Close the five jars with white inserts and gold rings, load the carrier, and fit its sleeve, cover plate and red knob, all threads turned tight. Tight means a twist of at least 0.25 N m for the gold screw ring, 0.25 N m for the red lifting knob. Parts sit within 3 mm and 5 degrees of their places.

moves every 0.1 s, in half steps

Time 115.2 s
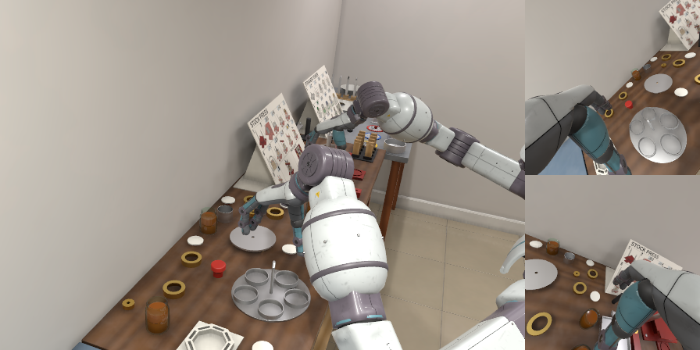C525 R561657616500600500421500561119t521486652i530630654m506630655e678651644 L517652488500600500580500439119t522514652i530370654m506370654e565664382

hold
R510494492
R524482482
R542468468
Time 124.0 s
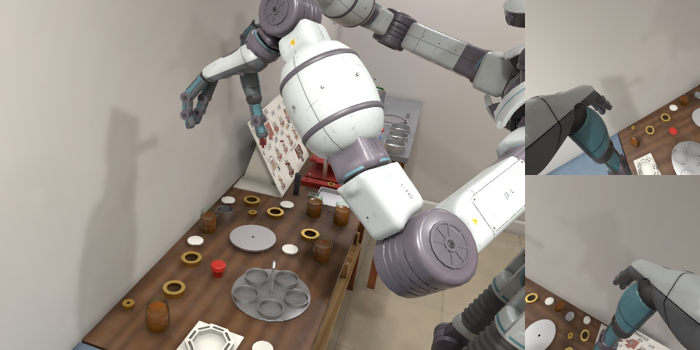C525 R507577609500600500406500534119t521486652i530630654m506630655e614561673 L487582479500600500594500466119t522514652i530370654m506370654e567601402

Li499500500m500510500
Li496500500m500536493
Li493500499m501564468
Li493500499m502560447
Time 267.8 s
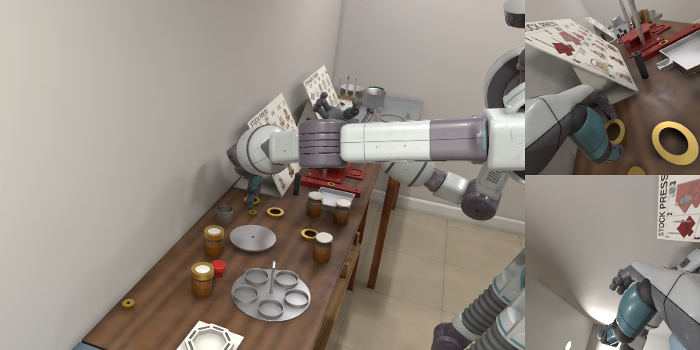C525 R570615638487429431402501518080t521507653i534608654m510609654e702690626 L505708634500600500487500401053t522480654i534406655m509407655e542605517

Lt501486498i499505499m499504498
Lt501477495i499511498m499509497
Lt502475495i499513498m500511497
L500498500t502474495i499515498m500514497
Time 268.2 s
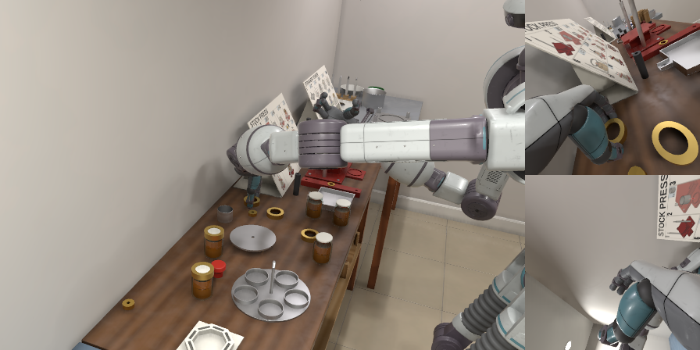C525 R570615638487429431402501518080t521507653i534608654m510609654e702690626 L505708634500600500487500401050t522477653i534406655m509407654e542605517

L500480500
L499458498i498515497
L494434494
L491420489e483438477
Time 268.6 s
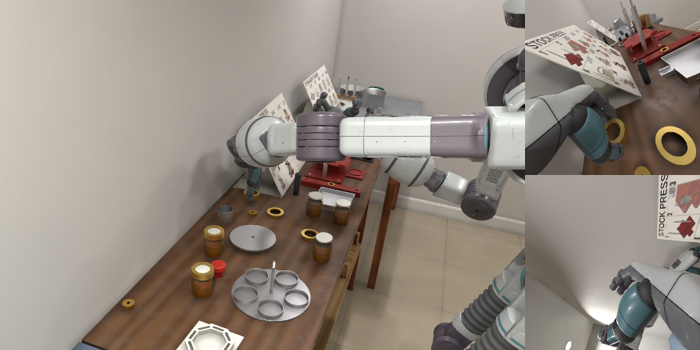C525 R570615638487429431402501518080t521507653i534608654m510609654e702690626 L504698633500600500487500401050t522478653i534408655m509408655e540600514

L490404485e483426473
L490394483e483422466
L520406482500506500500e486430462
L557430482499512498500e488438461
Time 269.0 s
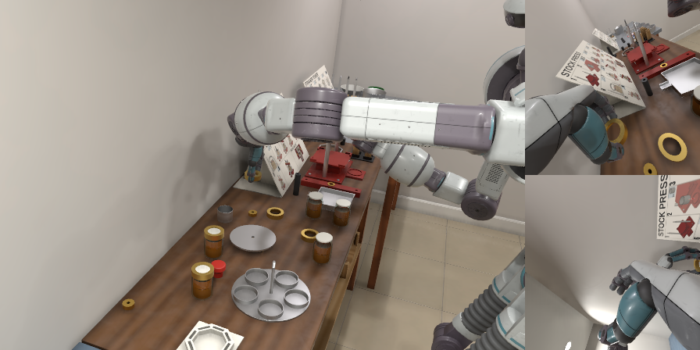C525 R570615638487429431402501518080t521507653i534608654m510609654e702690625 L506678630499600500484500401050t522478653i534408655m509408655e537584507

L591456482499518498500e491448464
L610478480499520498500e493458467
L622486481500522500500e496464472
L621490479499522498500e497470479
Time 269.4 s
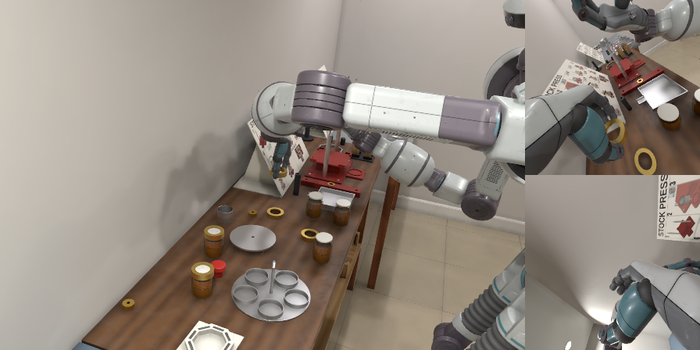C525 R570616638487429431402501518080t521507653i534608654m510609654e702690626 L529673626499600500471500404050t522478653i534408655m509408655e535574500

L619490480499522498500e499472487
L613494481499522498500e501476493
L599496484499518498500e501482497
L580498488499514498500e501488502
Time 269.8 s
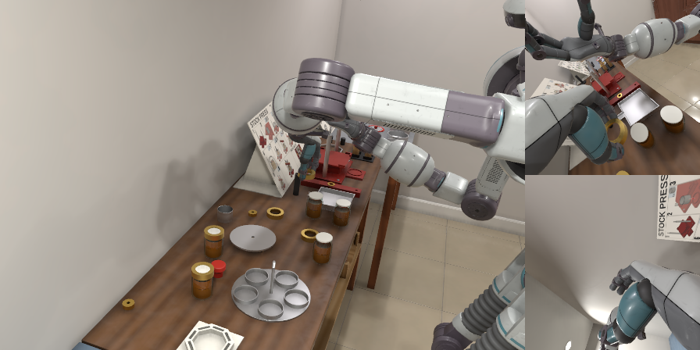C525 R570616638487429431402501518080t521507653i534608654m510609654e702690626 L551672622499600500458500409050t522478653i534408655m509408655e535568498

L551506492499510498500e501498502
L527510494499506498500e500506500
L510514497e499510503
L506510499499502498500e499508503
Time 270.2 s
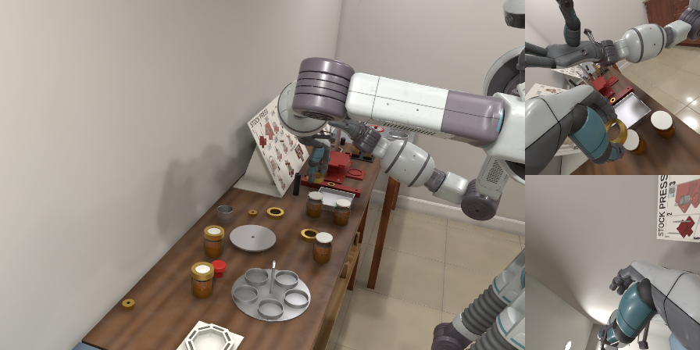C525 R570616638487429431402501518080t521507653i534608654m510609654e702690626 L556674621500600500454500411050t522478653i534408655m509408655e535568499

L503504501e501504502
Le500502500
hold
hold
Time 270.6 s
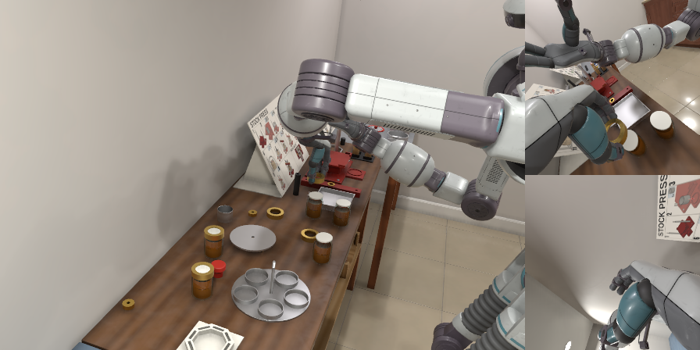C525 R570616638487429431402501518080t521507653i534608654m510609654e702690626 L557674621500600499454500411050t522478653i534408655m509408655e535568499

hold
hold
hold
hold
L506518494
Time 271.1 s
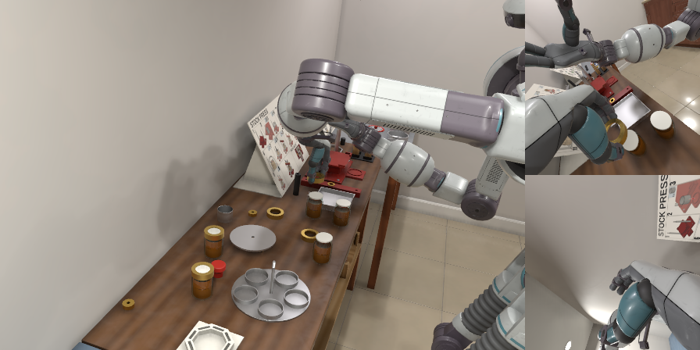C525 R570615638487429431402501518080t521507653i534608654m510609654e702690626 L557674621500600500454500411050t522478653i534408655m509408655e535568499

L510540490
L509562488502500499500e499532503
L503568494
L501560497
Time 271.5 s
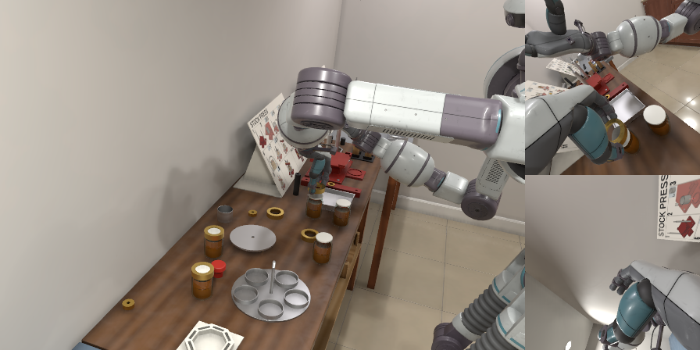C525 R570615638487429431402501518080t521507653i534608654m510609654e702690626 L558683619500600500454500411050t522478653i534408655m509408655e535574500

L502550499
L500524500
hold
hold
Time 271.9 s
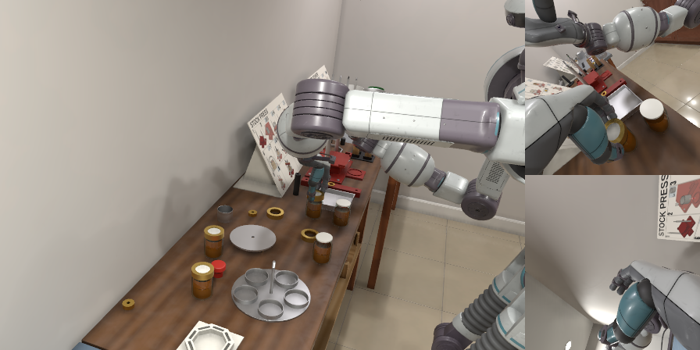C525 R570615638487429431402501518080t521507653i534608654m510609654e702690625 L558690619500600501454501411050t522479653i534408654m509409654e535579500

hold
hold
L502512499498504501500
L502512499498526501500e499544498
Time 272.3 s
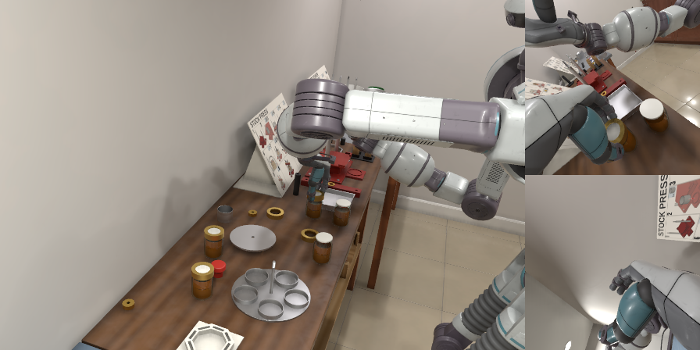C525 R570616638487429431402501518080t521507653i534608654m510609654e702690625 L558690619500600501454501411050t522478653i534408654m509409654e535579500

L500512500500552500500e502578499
L500512500499570498500e509586516
L500512500500578500500e516568541
L502512499500582500500e521550562
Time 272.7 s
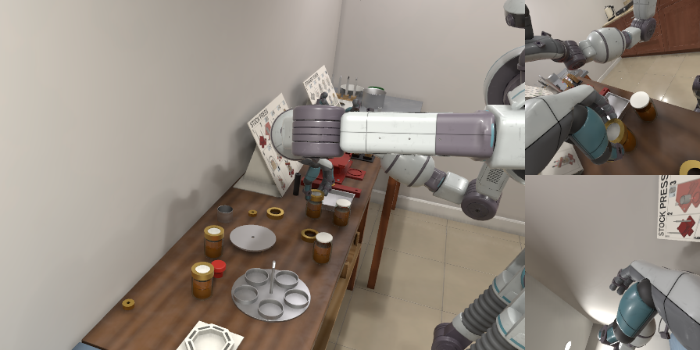C525 R570615638487429431402501518080t521507653i534608654m510609654e702690626 L559690620500600501420501440050t522479653i534408654m509409654e536593503

L502510499497582499500e523536574
L503510501497582499500e526526584
L503512501498582501500e529516589
L503510501498584501500e533506589
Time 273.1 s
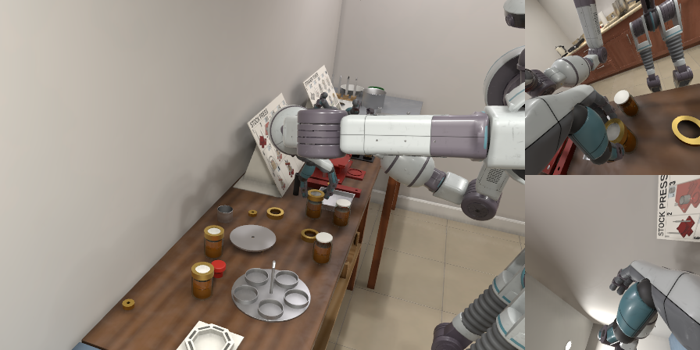C525 R570616638487429431402501518080t521507653i534608654m510609654e702690625 L559690619501600501401501487050t522479653i534408654m509409654e541598519

L502510499498584501500e535502588
L503510501498582501500e537520575
L503510501498580501500e536548558
L502510499498574501500e535564542
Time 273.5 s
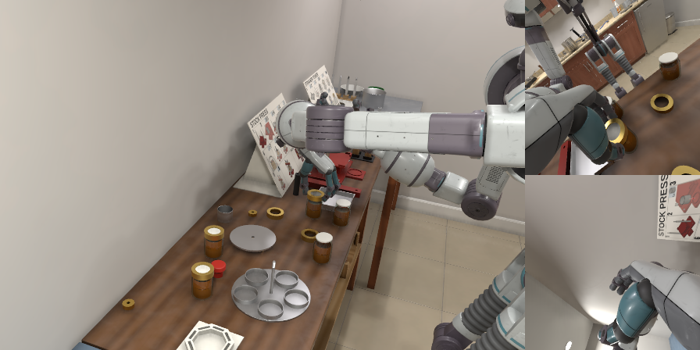C525 R570615638487429431402501518080t521507653i534608654m510609654e702690625 L559690620501600501410500544050t523479653i534408654m509410654e548602533

L502510499497564502500e531560531
L502510499497538504500e520536519
L502510499499516503500
hold
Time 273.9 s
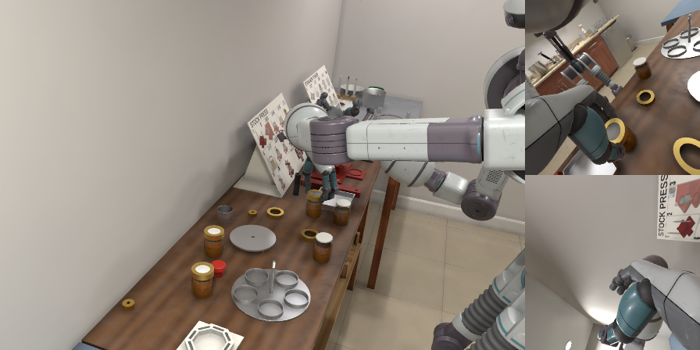C525 R570615638487429431402501518080t521507653i534608654m510609654e702690626 L559691619500600500432500574050t523479653i534408654m509410654e551609537

hold
L500504500
R503500505 L500494500
R520496523 L500468500
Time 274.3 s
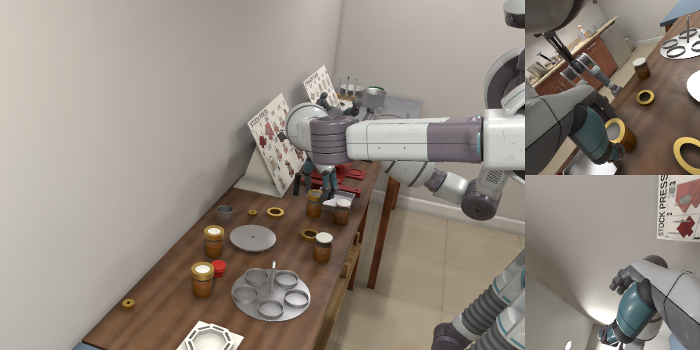C525 R570616638487429431402501518080t521507653i534608654m510609654e703690626 L559690619500600500433500574050t523479653i534408654m509410654e551609537

R540490544 L500434500500494500500
R560486563e526492506 L503404501500468500500e478460473
R571486575e522496499 L508394502500438500500e469462453
R574486580 L510396501500420500500e464470435
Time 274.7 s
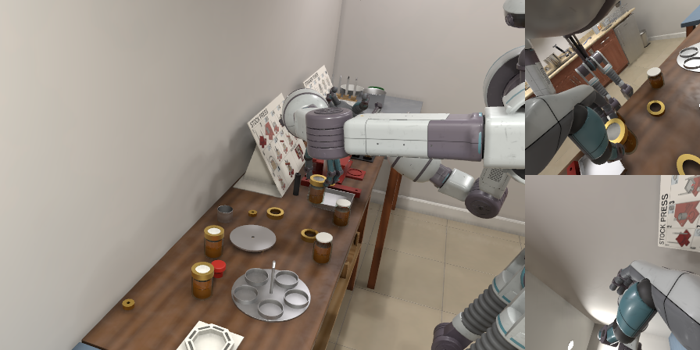C525 R581613651486429431402501519080t521507653i534608654m510609654e708688627 L560673620499600500418499557050t522479653i534408654m509410654e547603531

R572488581e519494505 L508404502499414498500e463478425
R574490580500502500500e510500494 L508410502501412497500e465478416
R571498570498506501500 L508414502501412497500e467476411
R541520525499518503500 L510412501501410497500e469468407
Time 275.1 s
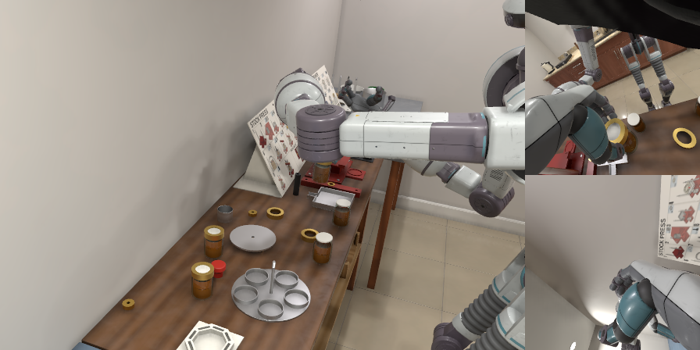C525 R596611667484429431402502521080t521507653i534608654m510609654e713687628 L562654620499600499400499499050t522479653i534408654m509410654e540597515

R506546474499530503500 L512414500503410496500e472462408
R473558435499532503500 L509414500503412498500e476454411
R454556418500528500500 L507414501503412498500e480442415
R446554415500526500500e491524402 L508416502502412499500e485428424
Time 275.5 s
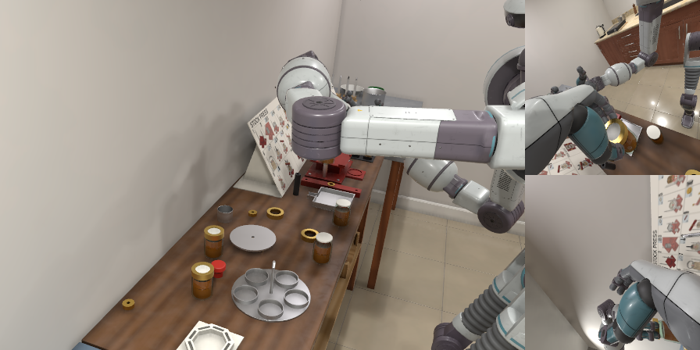C525 R592621657471429435409501541080t521507653i534608654m510609654e713693608 L564637621499600499420499440050t522479653i534408654m509410654e535587497

R449552421500526500500e489520401 L509418504502414499500e491416434
R454550425500524500500e482516398 L512422505502420499500e498408446
R456544428500524500500e488510413 L511426503503424498500e505400459
R461540434500520500500e499504432 L508430502503426501500
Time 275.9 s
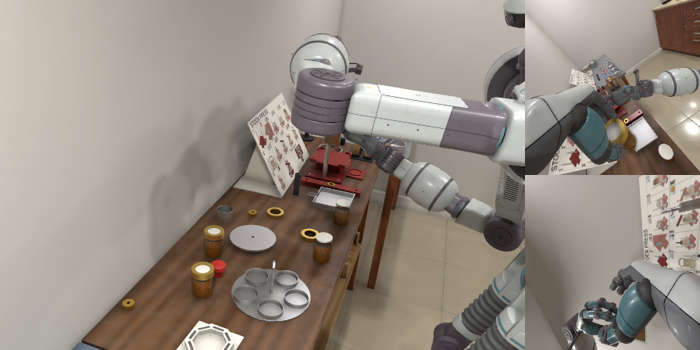C525 R583630643461429441416500555080t521507653i534608654m510609654e711697588 L566623622500600499460499408050t522479653i534408654m509409654e534567487

R469534448500516500500e495502441 L508434502503426501500
R475522459500512500500 L510436506503432501500
R476498465502508499500 L507458505503446501500
R474476469e499502507 L504482503500462500500
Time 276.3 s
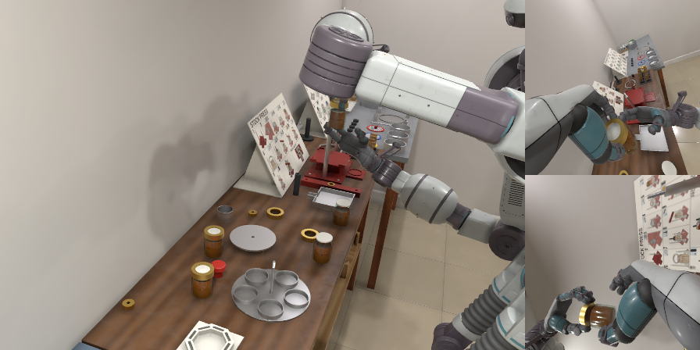C525 R576635632455429446423500564080t521507653i534608654m510609654e709697576 L568609622500600500513500401050t522479653i534408654m509409654e538549485

R471460468e501502527 L500496500500480500500
R472458470
R477464474
R483472477
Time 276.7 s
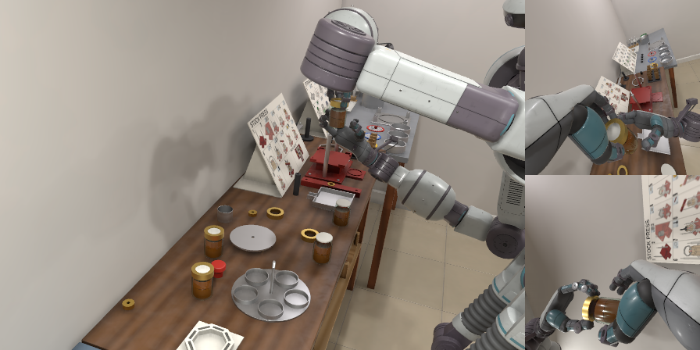C525 R570627626455429446423500564080t521507653i534608654m510609654e707698580 L567609622500600500522500402050t522479653i534408654m509410654e538547486

R490482485
R493488492
hold
hold
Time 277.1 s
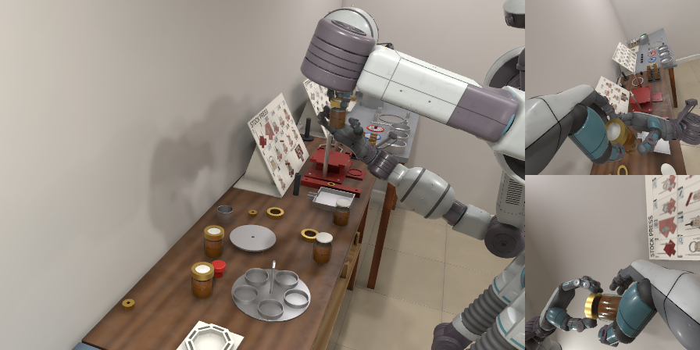C525 R569624624454429446423500564080t521507653i534608654m510609654e707698581 L568609622500600500522500402050t522479653i534408654m509410654e538547486

hold
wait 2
R502500499t500504500i500497500m500498500 Lt503468492i498516497m500514495
R503500498t500507500i500494500m500494500 Lt503465491i498518497m499515495
Rt500510500i500491500m500491500 Lt503464491m499516495
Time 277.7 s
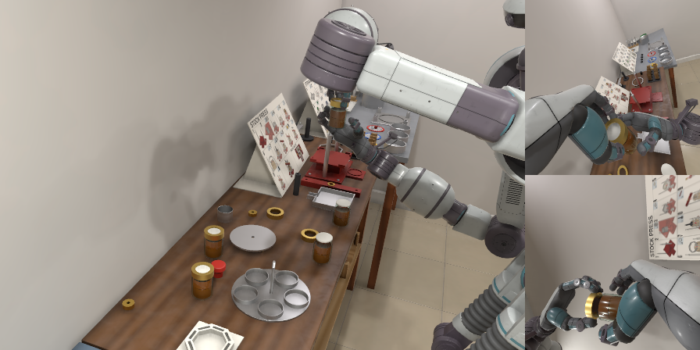C525 R569624623454430446423500564075t521510653i534605654m509607654e707698581 L567609622500600500522500402049t523478653i534408654m509410654e538547486

R503498498t500511500i500490500m500489500 Li498519496
Rt500511500i500489500m500489500
Rt500510500i500489500m500489500
Rt500509500i500494500m500501500
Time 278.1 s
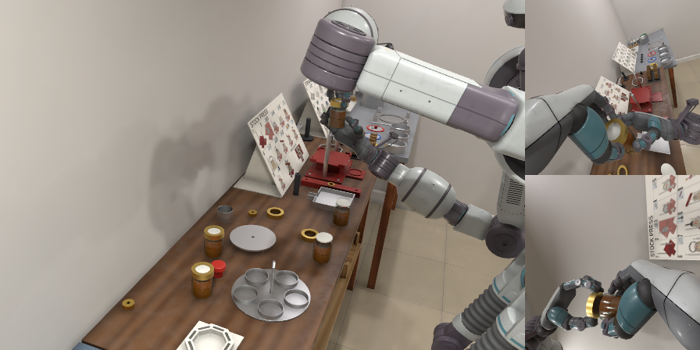C525 R569624623454430446423500564053t521522653i534595655m510596654e707698581 L568609622500600500522500402049t523479653i534408655m508410654e538547486

Rt500502500i500498500m499498500 L501498502500506500500
Rt501516497i499492498m499492497 L501500502500530500500
Rt503527493i498485497m499484496 L498500501500556500500
Rt503531491i498483496m499483495 L498500501500572500500
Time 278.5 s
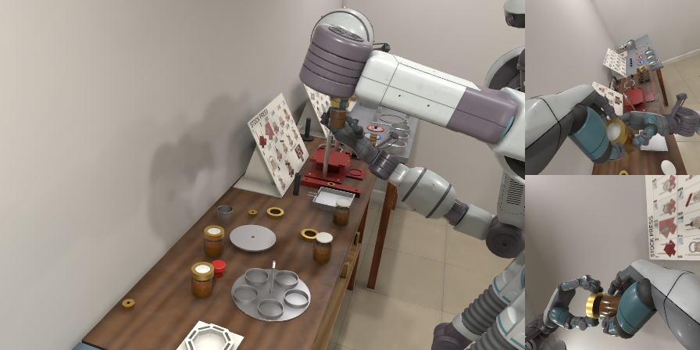C525 R570624623454429446423500564049t521524653i534593654m509595654e707698581 L568609622500600500508500400049t523479653i534408655m508410654e537551485

Rt504534491i498481496m499481495 L499500503502574499500
L499500503502576499500e490570528
Rt503533491 L502500503500580500500
Rm500482495 L502498503500584500500
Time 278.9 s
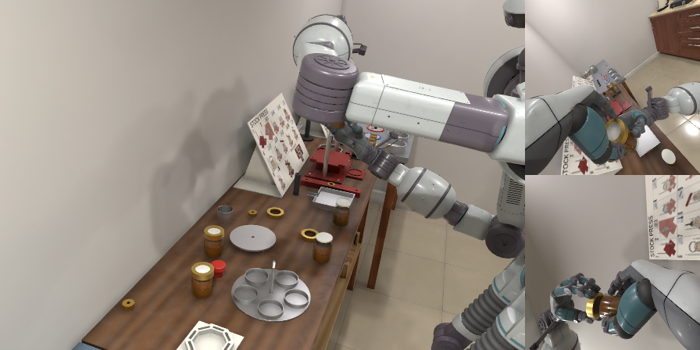C525 R569624623454430446424500564048t521525653i533592654m508593654e707697581 L568609622499600501450500413049t524479653i534408655m508410654e535565490

L502500503499588498500e503554576
L502500503499590498500
L504500503498592501500e518524595
L504498503498592501500t500464491
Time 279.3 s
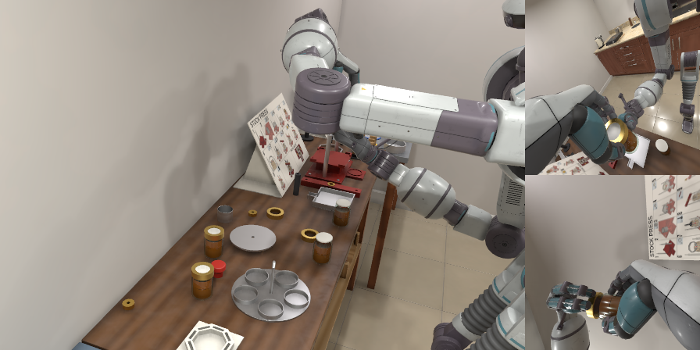C525 R569624623454430446424500564048t521525653i534592654m509594654e707698581 L568609623500600501409501460049t524479653i534408655m508410654e536575506

L505498502498592501500e528502601
L504502500498592501500e531492597
L503500501498594501500e534450586
L504496503499594503500e539406574
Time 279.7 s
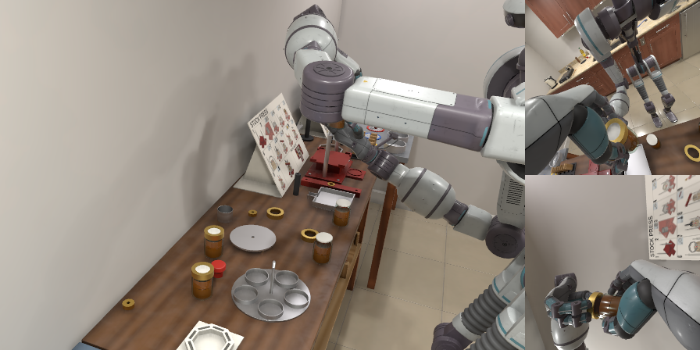C525 R569624623454429446424500564048t521525653i534592654m509594654e707697581 L568609623501600501403501524049t524478653i534408655m508410654e542573525

R502500499 L505498502499592503500e545388569
L504498500499592503500e545412564
L503498498499592503500e544422555
L502500499499588503500e548410546
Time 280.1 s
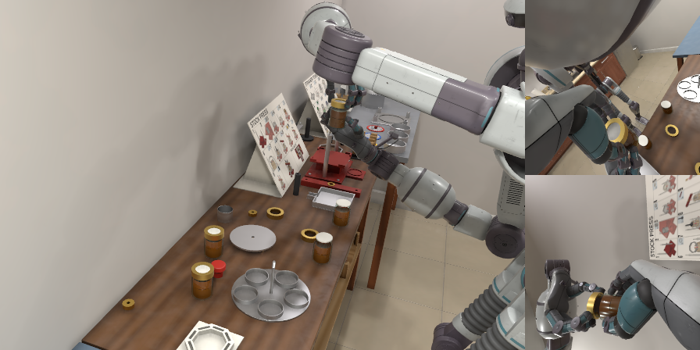C525 R570624624454429446424500565048t520525653i534592654m509594654e707698581 L569610622502600500438501578049t524478654i534408655m508410654e550555537

L502494499500582504500t499464491m501515495e551400534
L502496499500564504500e540422519
L502500499501536502500
hold
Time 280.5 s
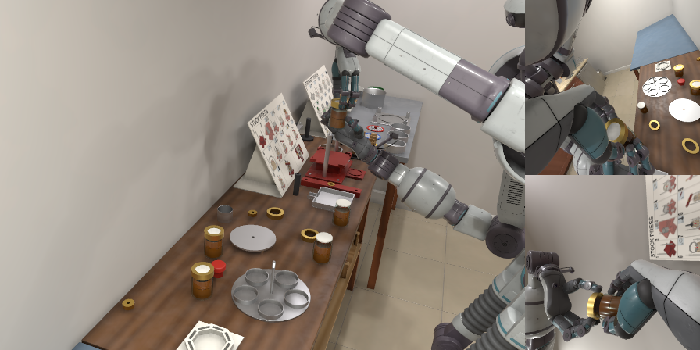C525 R570624624455429446424500564048t520525653i534592654m509594654e707698581 L569610622501600499476501597049t523478654i534408655m509410654e557541542

hold
hold
R500500500500500500500 L503498501e504488500
Le504488500
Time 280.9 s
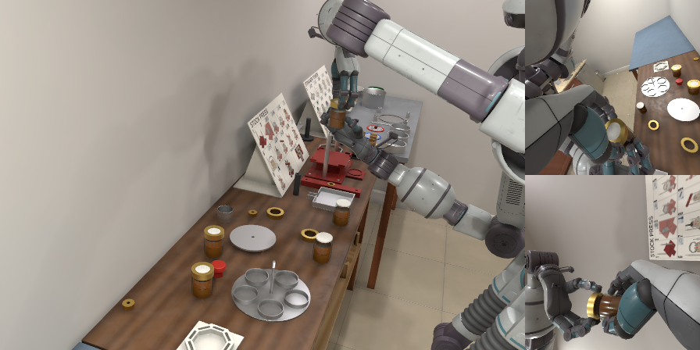C525 R569624624454430446424500565048t520525653i534592654m509594654e707698581 L568610622501600499478501598049t523478654i534408655m509410654e557540542

hold
hold
hold
Rt505533491
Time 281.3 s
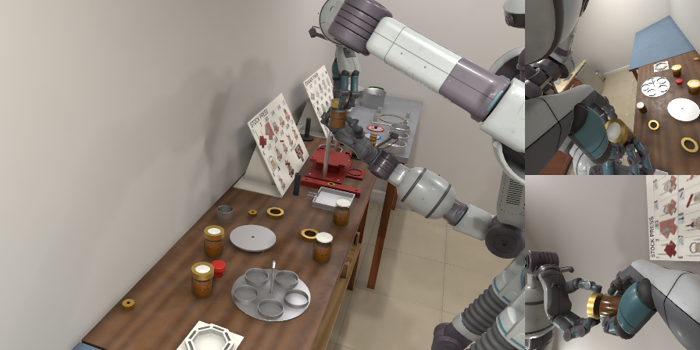C525 R570624624455430446424499565048t520525653i534592654m509594654e707698581 L569610622501600499478501598049t523478654i534408655m509410654e558540542

hold
hold
R500500500500500500500
R500500500
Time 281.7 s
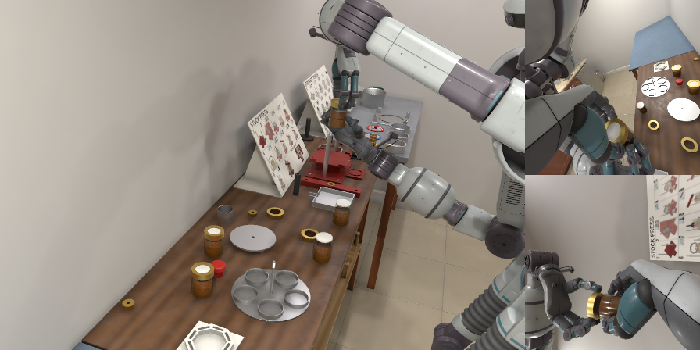C525 R570624624455430445424499565048t521525653i534592654m509594654e707698581 L569610622501600499478501598049t523478654i534408655m509410654e558539542

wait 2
Rt503521496i499489498m500489497
Rt500504500i500498500m500498500 L501498502501498502500
Rt500499500i500501500m500501500
L500498500502498499500
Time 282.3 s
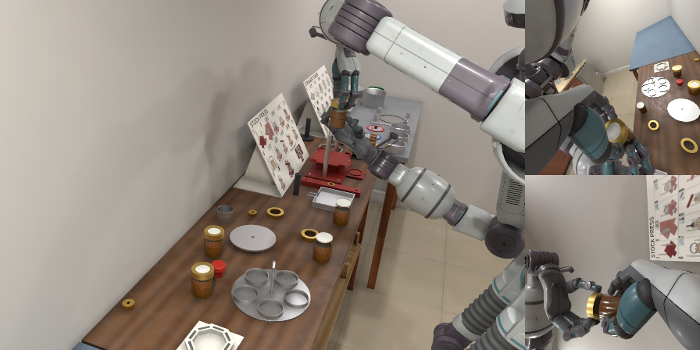C525 R570624624455430445424499565050t521523653i534593655m510595655e707698581 L569610622500600499477501597049t522478653i534408655m509409654e558539542

Rt500500499i500501500 L500498500502498499500t502465491
Rt500499500m500501500 L500498500500494500500e494512497
Rt500496500i500504500m500504500 L501498502500472500500e483534494
Rt500491500i499508500m500508500 L501500502500446500500e472548483
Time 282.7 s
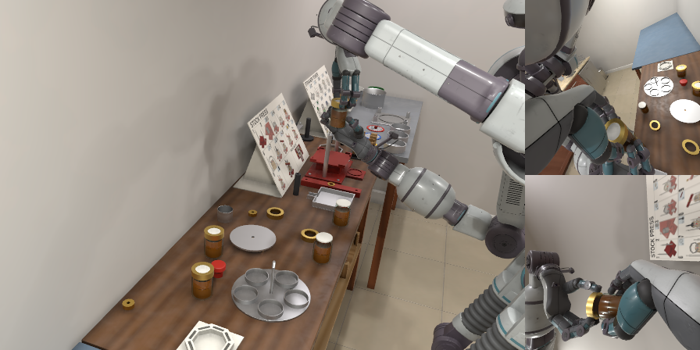C525 R570624624455430446424499565054t521521653i534595655m509597654e707698581 L569609622500600499469501595049t522478653i534408655m509409654e556543542

Rt500489500i499512500m500510500 L497500502500426500500e465558474
Ri499508500 L496500500500416500500
Rt500496500i500503500m500503500 L495500498501410497500t503464491
L499496498501410497500e460532435
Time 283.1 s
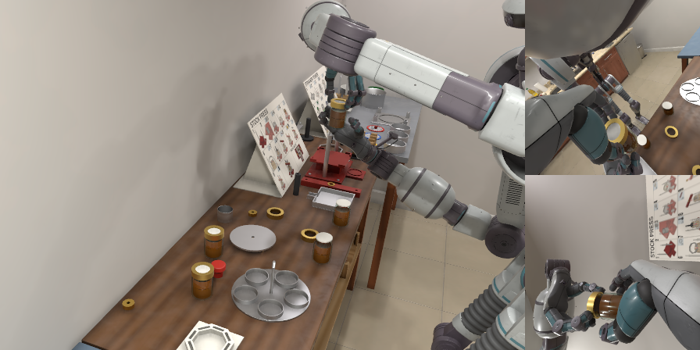C525 R569624624454430445424499565074t521511653i533606655m510606654e707698581 L569610623500600499422500563049t522478653i534408655m509409654e549551534

L500496500501410497500
L498498501502410499500
L496498500502408499500e467494411
L497498499501408497500e473478405
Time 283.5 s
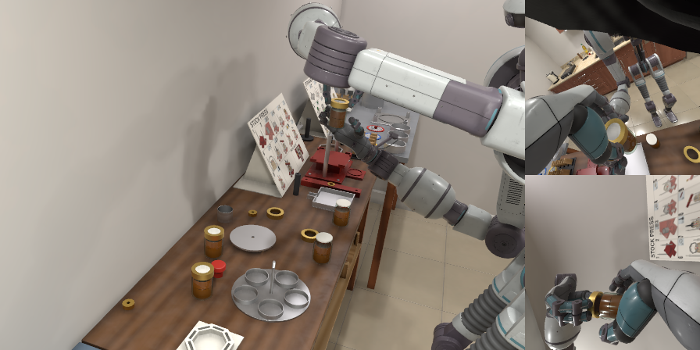C525 R569624624454430445424499565074t521511653i534605655m510606654e707698581 L568610623500600499400500503049t522478653i534408655m509409654e542554519

L498496497501410497500
L499496498502410499500t504464491e487460402
L499496498504410500500e498442405
L499496498504410500500
